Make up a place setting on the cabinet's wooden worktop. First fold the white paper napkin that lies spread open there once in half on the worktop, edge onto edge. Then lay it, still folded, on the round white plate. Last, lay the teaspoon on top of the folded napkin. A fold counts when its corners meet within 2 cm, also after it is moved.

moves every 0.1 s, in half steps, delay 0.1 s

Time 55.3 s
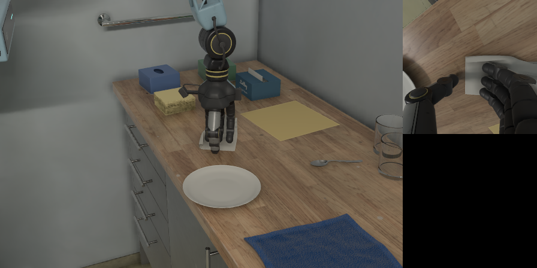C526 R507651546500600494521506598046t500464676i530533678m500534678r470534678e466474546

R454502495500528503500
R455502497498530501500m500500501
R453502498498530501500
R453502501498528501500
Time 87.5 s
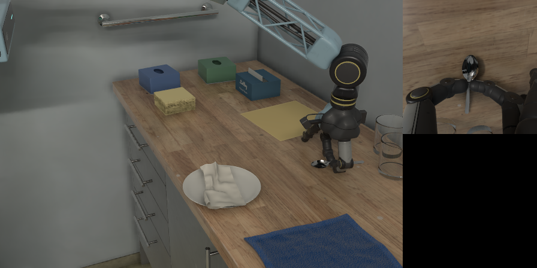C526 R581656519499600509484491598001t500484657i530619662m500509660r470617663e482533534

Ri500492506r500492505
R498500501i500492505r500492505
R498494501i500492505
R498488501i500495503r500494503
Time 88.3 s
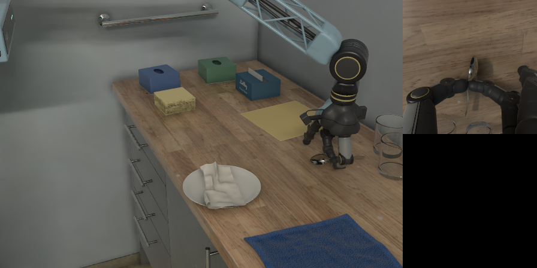C526 R581653519499600510484490598000t500484658i530603673m500507659r470601673e482530535

R500444500t500503499i500498501
R500436500
R498446501
R501464502
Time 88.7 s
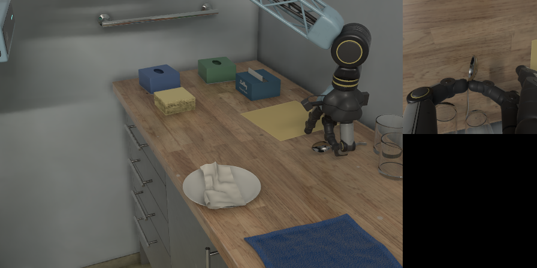C526 R581642519499600510484490598000t500485657i530600674m500507659r470600674e481522537

R500484500
hold
hold
hold
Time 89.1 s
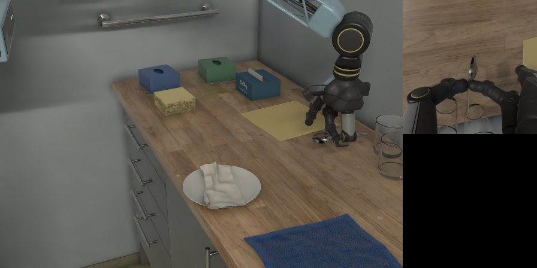C526 R581638519499600510484490598000t500485657i530600674m500507659r470600674e481518538

R477494490501486502500
R451490479501470502500
R429484469503456500500e489422496
R416482463503450500500
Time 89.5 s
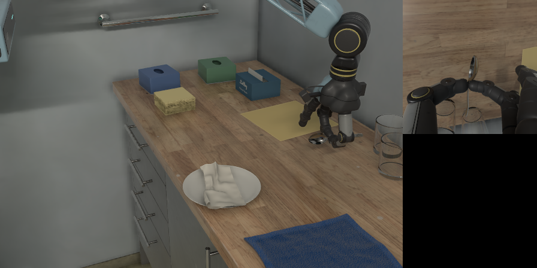C526 R576637517497599510474490596000t500485657i530600674m500507659r470600674e480513539

R413482458504446502500
R410484461504444502500
R410486461504444502500
R408488459504444502500e482436473
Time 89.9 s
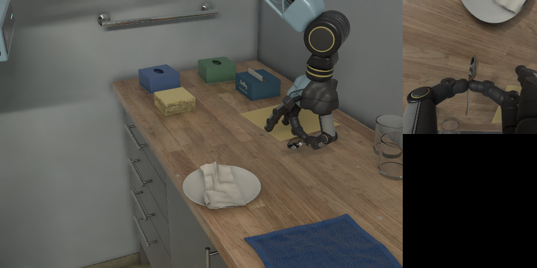C526 R558634509493599511440487579000t500485657i530600674m500507659r470600674e477496536

R408494459502444503500e484448482
R410500461502444503500e484458495
R410504461502446503500
R410508461502446503500e487468490
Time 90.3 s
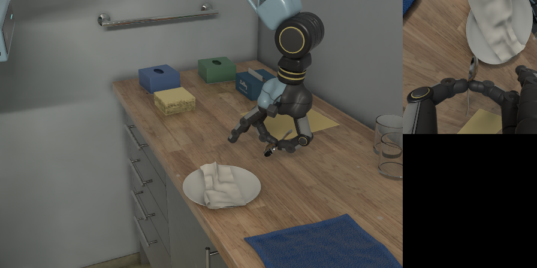C526 R539632500488599509413485547000t500485657i530600674m500507659r470600674e473484533

R410510458504444502500e489474496
R410514458504444502500e491482502
R415518462501446502500e494488499
R422524467501450502500e496490488
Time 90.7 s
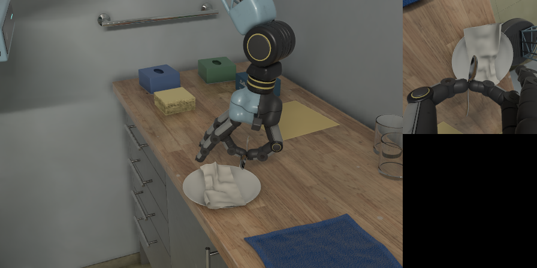C526 R520635491484599506402484509000t500485657i530600674m500507659r470600674e471478531

R447538477501468502500t500503498m500497500
R473550488501486502500
R492552496
R497544500
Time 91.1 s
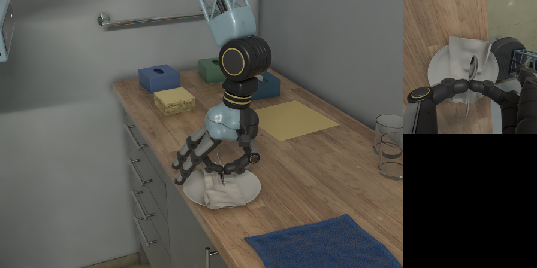C526 R508642486483598503403484484000t500486657i530600674m500507660r470600674e471479527

R498530501
R500522500t500503499m500496498
R503518500
R500516500
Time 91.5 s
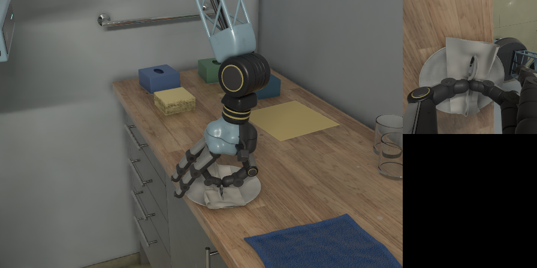C526 R508650486482598503403483484000t500486657i530600674m500507661r470600674e474485526

R500510500
hold
hold
hold
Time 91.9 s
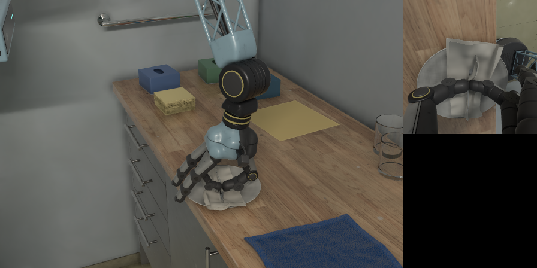C526 R508652486482598503403483484000t500486657i530600674m500507661r470600674e475487526

R497498500t500502499m500497498
Rt500501500m500499500
R497496500t500499500m500501500
hold
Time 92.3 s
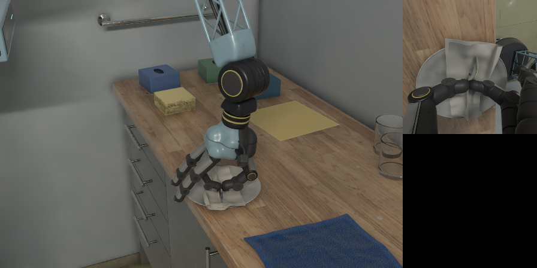C526 R508652486482598503403483484000t500486657i530600674m500508661r470600674e475486526

R497498500t500499500m500501500
R496498498t500498500
Rt500495500i500502499m500504500r500502499
R499496498t500492500i500511493m500510499r500511494
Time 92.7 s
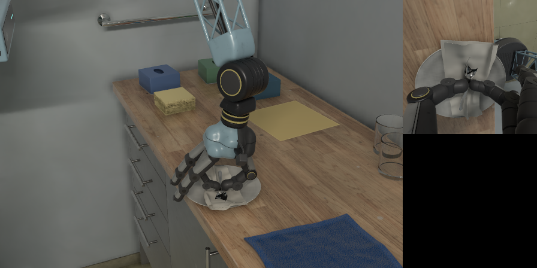C526 R507651486483598503403483484001t500485657i530600674m500509661r470600674e474486526

R497494500t500492500i500516490m500510499r500516490
R497488500i500516489r500516489
R497482500t500498501i500513491r500513490
R498476501t500501501i500510492r500509493
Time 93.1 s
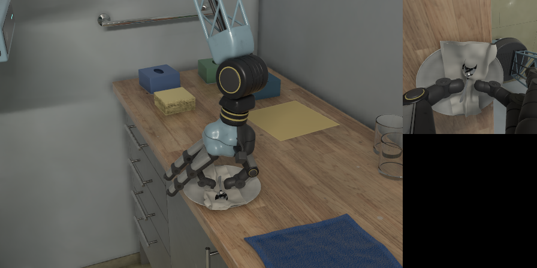C526 R507650486483598503403483484019t500477657i530616664m500519660r470616664e474484526

R498476501r500506495
R500476500
R500486500i500502498r500502498
hold
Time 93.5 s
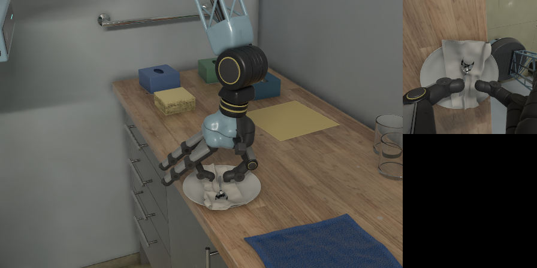C526 R506645486483598503403483484018t500478658i530624658m500519660r470624658e472481527

hold
hold
R496478505t500499500m500502500
R494456509t500495500m500505500e482462509
R492432516t500492500m500508500e471444515
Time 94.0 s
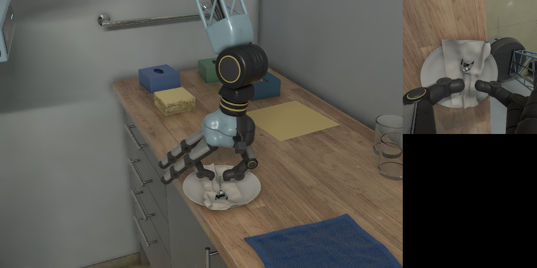C526 R506643486482598503403483484018t500478658i530624657m500520660r470625657e471479528

R487420520t500489500m500510500e464436522
R489412521t500490500m500509500e461438545
R487410523e460444556
R487412523
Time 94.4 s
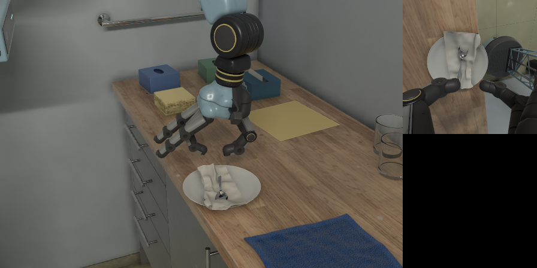C526 R504627490483599503403484484038t500469658i530624657m500530660r470625657e464466533

R490416520
R491434514
R494454512
R498476507
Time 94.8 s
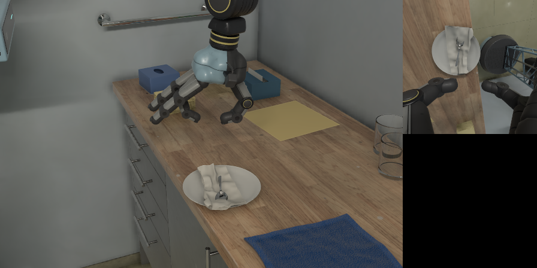C526 R502610494483599503403484484044t500465658i530625657m500532660r470625657e455455540

R498492501
hold
hold
hold
